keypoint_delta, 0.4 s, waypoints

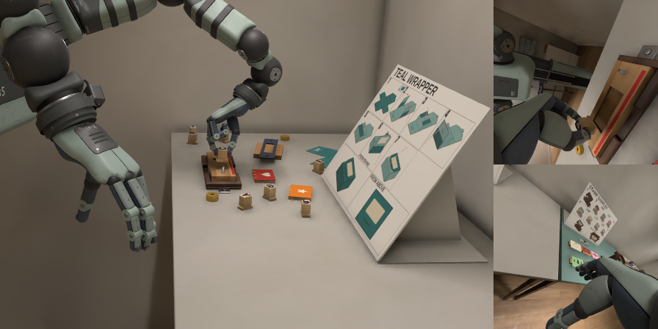R -136 286 630, 0 100 0, 86 0 -52, 81, tips 13 -10 103, 18 89 104, 3 90 105, -11 90 102. L -38 393 1284, 4 93 -35, 99 0 12, 8, tips 13 -24 104, 13 -51 105, 5 -38 53, -9 -36 47. Base. Camera 461, 1 31 95, 100 -4 0

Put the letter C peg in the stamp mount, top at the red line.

R500500500500500499501500500 L500505502492499498508499500t502485496i503514495m500500501r500501501 B499500500
